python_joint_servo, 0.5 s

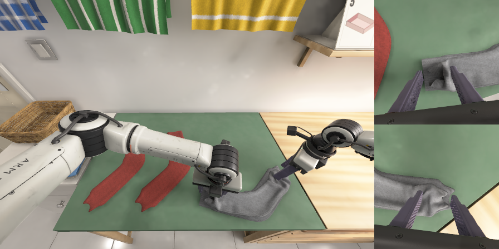R joints 63 77 -81 107 -100 69 -10, 410 -384 818, 9 7 -99, 66 -75 0, 61. L joints 76 -1 -100 99 -112 82 91, 334 -87 818, 11 -3 -99, -21 -98 1, 60. Torso joints 370. Base. Head 0 45. Camera 151 0 1342, 71 0 -71, 0 -100 0
right.servo_j([1.092, 1.337, -1.412, 1.874, -1.753, 1.200, -0.173])
right.gripper.move(0.061)
left.servo_j([1.334, -0.022, -1.747, 1.727, -1.949, 1.440, 1.593])
left.gripper.move(0.060)
torso.move(0.370)
base.move(0.000, 0.000, 0.000)
head.move(-0.001, 0.783)

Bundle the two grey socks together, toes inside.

right.servo_j([1.207, 1.280, -1.347, 1.871, -1.708, 1.480, -0.136])
right.gripper.move(0.077)
left.servo_j([1.403, -0.009, -1.617, 1.689, -1.745, 1.536, 1.497])
left.gripper.move(0.077)
head.move(-0.003, 0.781)
